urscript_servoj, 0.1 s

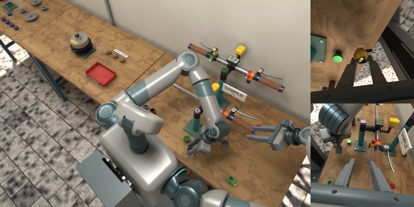R joints 125 65 -124 112 -35 60 -69, 500 -233 265, -9 72 -69, 99 12 0, 44. L joints 101 -6 -110 113 -62 80 54, 306 -34 81, -31 36 -88, -81 -59 4, 34. Torso joints 711. Base. Camera -108 -372 1279, 34 47 -82, 73 -68 -9
servoj([2.1746, 1.1398, -2.1569, 1.9618, -0.6120, 1.0491, -1.1998]) # right
rq_move(168) # right
servoj([1.7577, -0.0969, -1.9255, 1.9679, -1.0780, 1.3900, 0.9357]) # left
rq_move(188) # left
set_torso([0.711])
set_base([0.000, 0.000, 0.0000])

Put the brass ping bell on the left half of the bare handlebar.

servoj([2.1751, 1.1386, -2.1571, 1.9620, -0.6125, 1.0487, -1.1982]) # right
servoj([1.8258, 0.1172, -1.8465, 2.1508, -1.1028, 1.3575, 0.8693]) # left
rq_move(207) # left
